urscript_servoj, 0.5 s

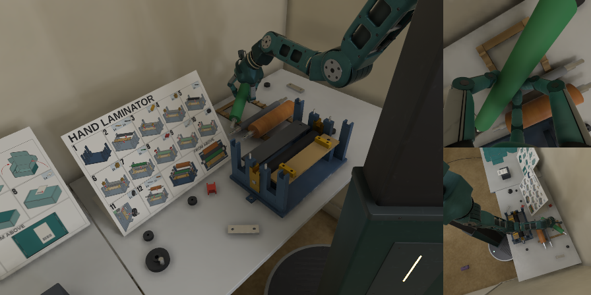R joints -35 18 71 29 -50 122, 476 316 94, 23 6 -97, -20 -97 -11, 28, tips 0 -41 153, 12 7 145, -12 7 145. Torso joints 805. Base. Camera -485 305 695, 75 10 -66, 6 -100 -7
servoj([-0.6144, 0.3228, 1.2449, 0.5117, -0.8804, 2.1285])
rq_move(206)
set_thumb([0.000, -0.041, 0.153])
set_index([0.012, 0.007, 0.145])
set_middle([-0.012, 0.007, 0.145])
set_torso([0.805])
set_base([0.000, 0.000, 0.0000])

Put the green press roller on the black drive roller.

servoj([-0.5731, 0.3041, 1.4399, 0.6877, -1.4144, 1.4365])
rq_move(232)
set_thumb([0.000, 0.002, 0.132])
set_index([0.007, -0.010, 0.139])
set_middle([-0.008, -0.010, 0.139])
